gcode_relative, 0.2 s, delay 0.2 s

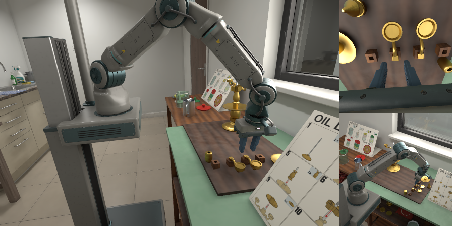R 557 -249 79, 0 22 -98, -100 1 0, 32. Base. Camera 224 -772 422, 10 94 -32, 99 -13 -6

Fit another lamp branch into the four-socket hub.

G91 G1 X0.0 Y-0.1 Z-23.2
